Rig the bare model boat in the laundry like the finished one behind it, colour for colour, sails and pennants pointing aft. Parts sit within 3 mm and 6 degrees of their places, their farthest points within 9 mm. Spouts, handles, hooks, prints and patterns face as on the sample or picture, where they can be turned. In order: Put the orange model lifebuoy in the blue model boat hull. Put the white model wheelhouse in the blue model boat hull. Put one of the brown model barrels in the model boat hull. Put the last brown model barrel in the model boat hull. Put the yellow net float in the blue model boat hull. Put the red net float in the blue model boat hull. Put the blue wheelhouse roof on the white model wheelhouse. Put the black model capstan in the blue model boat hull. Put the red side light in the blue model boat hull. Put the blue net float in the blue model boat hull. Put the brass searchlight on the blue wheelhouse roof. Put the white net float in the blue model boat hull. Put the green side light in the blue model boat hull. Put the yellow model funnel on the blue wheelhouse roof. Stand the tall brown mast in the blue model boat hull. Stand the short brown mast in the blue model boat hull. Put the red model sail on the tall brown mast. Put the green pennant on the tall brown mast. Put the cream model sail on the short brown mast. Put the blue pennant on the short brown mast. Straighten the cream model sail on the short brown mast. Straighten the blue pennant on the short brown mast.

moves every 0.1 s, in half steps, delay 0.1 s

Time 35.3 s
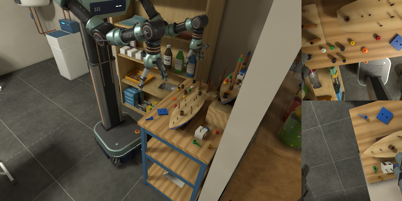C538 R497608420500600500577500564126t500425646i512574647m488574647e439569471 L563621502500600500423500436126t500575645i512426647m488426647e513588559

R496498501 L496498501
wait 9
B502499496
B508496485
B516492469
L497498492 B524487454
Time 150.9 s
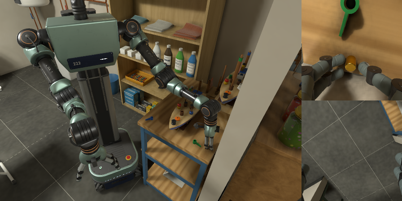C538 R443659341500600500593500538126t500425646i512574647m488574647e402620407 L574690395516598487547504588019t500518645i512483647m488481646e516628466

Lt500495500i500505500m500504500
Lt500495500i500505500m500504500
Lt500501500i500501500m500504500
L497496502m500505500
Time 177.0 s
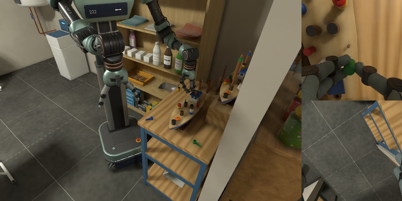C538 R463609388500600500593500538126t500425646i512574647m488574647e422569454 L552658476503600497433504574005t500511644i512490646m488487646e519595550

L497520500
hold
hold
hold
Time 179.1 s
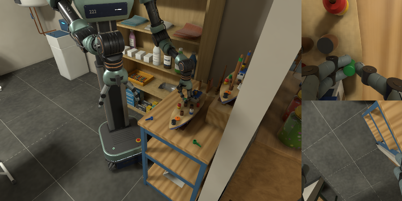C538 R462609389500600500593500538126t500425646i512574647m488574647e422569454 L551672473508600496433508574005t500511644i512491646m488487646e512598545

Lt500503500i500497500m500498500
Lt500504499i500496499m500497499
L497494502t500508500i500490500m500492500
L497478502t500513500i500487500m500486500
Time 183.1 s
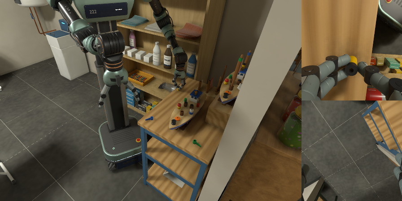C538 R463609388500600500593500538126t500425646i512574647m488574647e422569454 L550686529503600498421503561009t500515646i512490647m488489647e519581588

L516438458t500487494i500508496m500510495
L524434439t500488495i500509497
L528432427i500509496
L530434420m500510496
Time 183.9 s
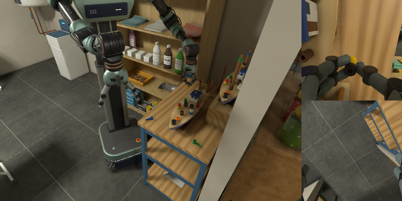C538 R463609388500600500593500538126t500425646i512574647m488574647e422569454 L561661502503600498421503561006t500513645i512490646m488490646e532580577

L530442423
L528448427
L522458436
L517474452
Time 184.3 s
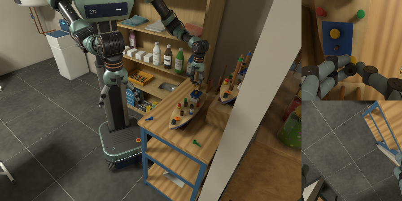C538 R463609388500600500593500538126t500425646i512574647m488574647e422569454 L567651487502600498421503561006t500513645i512490646m488490646e534584562

L510488467
L504498485
hold
hold
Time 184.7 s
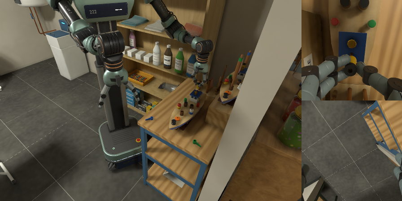C538 R463609388500600500593500538126t500425646i512574647m488574647e422570454 L570648479502600498421503561006t500513645i512490646m488490646e534586553

hold
hold
L500504503
L501512502499500498500
L500518503
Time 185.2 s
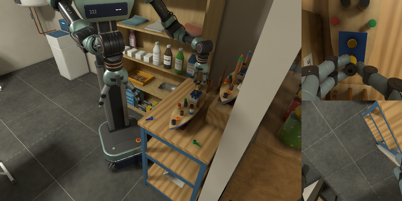C538 R463609388500600500593500538126t500425646i512574647m488574647e422569454 L571649480503600498421503561006t500513645i512490646m488490646e534586553

L498518501
L498518501
L497522500
L496526501
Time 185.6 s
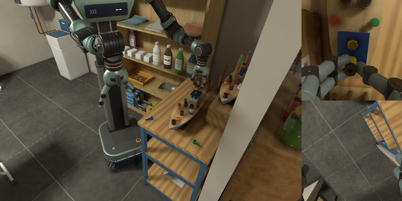C538 R463609388500600500593500538126t500425646i512574647m488574647e422569454 L571653480503600497421504561006t500513645i512490646m488490646e532587552

L497526502
L500520503t500487494i500510496m500512495
Lt500485493i500511495m500513494
Lt500483492i500512495m500514494
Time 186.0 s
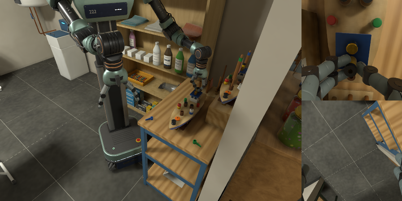C538 R462608388500600500593500538126t500425646i512574647m488574647e422569454 L571657479503600497421504561005t500513645i512491646m488491646e531588551

hold
Lt500487494i500509496m500510496
L500504503t500496498i500503499m500503499
L500502503t500501500i500499500m500499500
L500500503t500502500i500498500m500498500
L497498502t500503500i500496500m500497500
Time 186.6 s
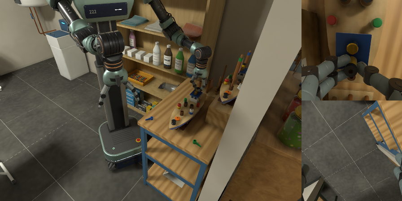C538 R462609388500600500593500538126t500425646i512574647m488574647e422569454 L571657479503600497421504561008t500515645i512490646m488490646e531589550

Lt500503500i500496500m500496500
L497494502t500511500i500487500m500488500
L497478502t500508501i500489501
L502460506500502497500
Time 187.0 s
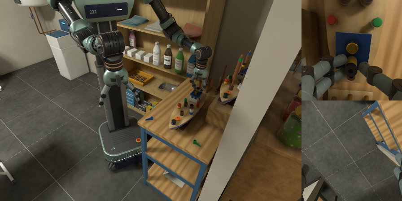C538 R463609388500600500593500538126t500425646i512574647m488574647e422569454 L571656480503600497421504561022t500522645i512482646m488483646e531589551

L522452523500508497500
L546454541503512498500
L565460556503516498500m500499501
L574466565503520498500
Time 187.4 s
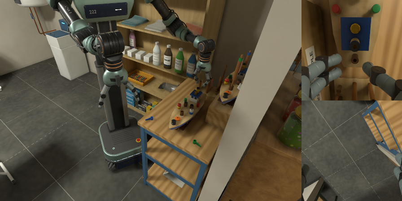C538 R462609388500600500593500538126t500425646i512574647m488574647e422569454 L578647485505600498425505566031t500525646i512476647m488477646e537583556

L577470570505522496500
L577472570505520496500
L576472568505520496500
L576472568505520496500
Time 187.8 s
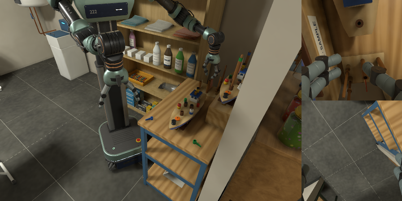C538 R463608389500600500593500538126t500425646i512574647m488574647e422569454 L595642500507600501436504577032t500525646i512476647m488476647e548570565

L577472570505520496500
L576474571505522496500
L578472571506522495500
L577474570506520495500
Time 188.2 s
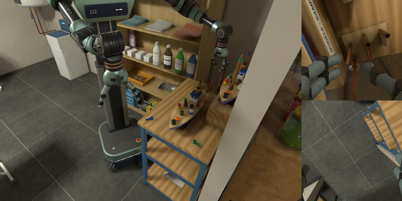C538 R463609388500600500593500538126t500425646i512574647m488574647e422569454 L611637514509600503449502586032t500525646i512476647m488476647e555557570

L570478563505518496500
L558484554503516498500
L543494540503514498500
L526504528503508498500
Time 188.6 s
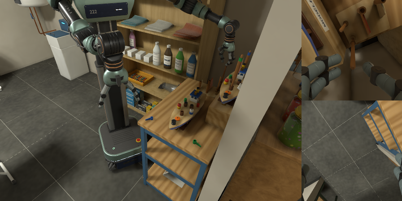C538 R463609388500600500593500538126t500425646i512574647m488574647e422569454 L625633525511599504459501591032t500525646i512476647m488476647e557552569

L508504514
L499500506500502497500
hold
L495496504
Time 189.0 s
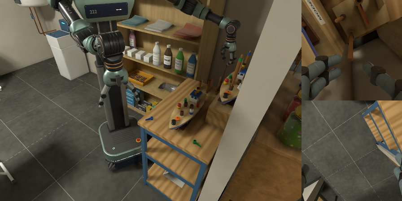C538 R463609388500600500593500538126t500425646i512574647m488574647e422569454 L629634528513599505463500593032t500525646i512476647m488476647e557553568

L497498502
L497514502500498500500
L495534504
L494546505
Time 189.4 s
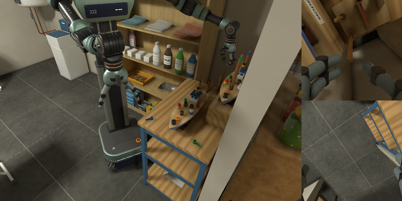C538 R463608388500600500593500538126t500425646i512574647m488574647e422569454 L629635529513599505463500593032t500525646i512476647m488476647e557555567

L495552504
L497556502500500500500
L496554501
L496546501
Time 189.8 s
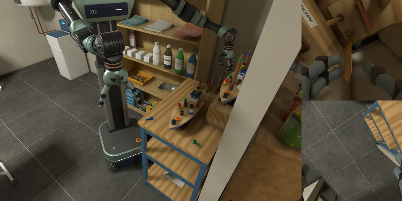C538 R463608388500600500593500538126t500425646i512574647m488574647e422569454 L629648529512599505462500593032t500525646i512476647m488476647e554563561

L496536501
L496518501
hold
hold
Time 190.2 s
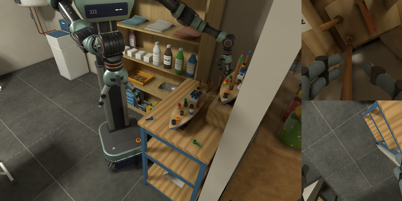C538 R463609388500600500593500538126t500425646i512574647m488574647e422570454 L629655529512599505462500593032t500525646i512476647m488476647e553567554

L495496504
Lt500495500i500504500m500505500
L497496502t500494500i500505500m500506500
Li500505500m500506500
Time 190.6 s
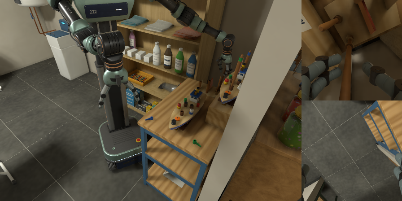C538 R463609388500600500593500538126t500425646i512574647m488574647e422570454 L628655529513599505462500593028t500523646i512478647m488478647e552567554

Lt500494500i500505500m500506500
Lt500494500i500505500m500506500
Lt500494500i500505500m500506500
Lt500494500i500505500m500506500
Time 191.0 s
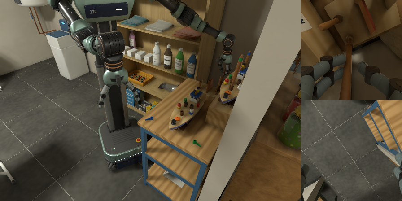C538 R463609388500600500593500538126t500425646i512574647m488574647e422569454 L629655529513599505462500593016t500517646i512483647m488484647e553567554

Lt500494500i500505500m500506500
Lt500494500i500505500m500506500
Lt500494500i500505500m500506500
L496494501t500499500i500506500
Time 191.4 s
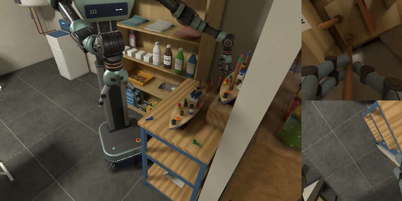C538 R463609388500600500593500538126t500425646i512574647m488574647e422569454 L629655529513599505462500593002t500509646i512489647m488492647e553567554

L496478501501500502500t500497498i500503498m500503498
L497458502t500494496i500505497m500504497
L498438501502500503500t500491495m500504497
L496424501502500503500t500493497i500505498m500504498
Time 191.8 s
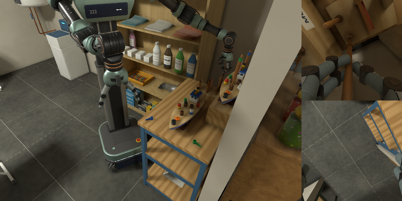C538 R463609388500600500593500538126t500425646i512574647m488574647e422569454 L629650529512599506462499593000t500508645i512490646m488495646e553565557

L492406496504502505500t500493498
L488396491504504505500
L483394480502506506500t500495498
L476398471502512506500
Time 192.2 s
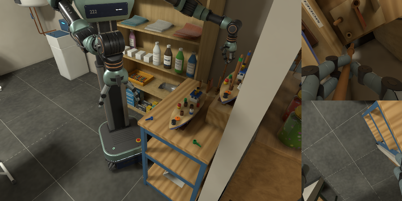C538 R463609389500600500593500538126t500425646i512574647m488574647e422569454 L628633528509599508464496593000t500505645i512490646m488496645e557555565

L465412454500518507500
L453432438499524506500
L445460424497530502500
L439480416496534501500
